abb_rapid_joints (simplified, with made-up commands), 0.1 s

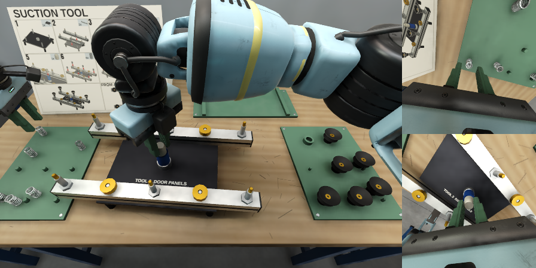R joints 124 0 -85 89 -84 95 36, 432 86 971, 0 0 -100, 80 -60 0, 21. L joints 116 61 -85 79 88 -92 -68, 558 464 910, 0 0 -100, -100 -7 0, 33. Torso joints 384. Base. Head 0 50. Camera 200 0 1283, 65 0 -76, 0 -100 0
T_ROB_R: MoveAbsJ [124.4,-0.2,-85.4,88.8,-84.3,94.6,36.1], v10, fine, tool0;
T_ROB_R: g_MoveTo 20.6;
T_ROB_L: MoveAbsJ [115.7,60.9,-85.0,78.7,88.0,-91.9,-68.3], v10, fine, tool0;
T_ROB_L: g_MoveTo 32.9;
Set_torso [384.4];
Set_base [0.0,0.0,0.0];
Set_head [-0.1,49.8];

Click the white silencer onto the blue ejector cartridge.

T_ROB_R: MoveAbsJ [124.5,-0.3,-85.3,88.7,-84.2,94.7,36.1], v10, fine, tool0;
T_ROB_R: g_MoveTo 35.6;
T_ROB_L: MoveAbsJ [114.8,60.9,-85.1,78.6,87.7,-91.0,-68.3], v40, fine, tool0;
Set_base [0.0,-0.1,0.0];
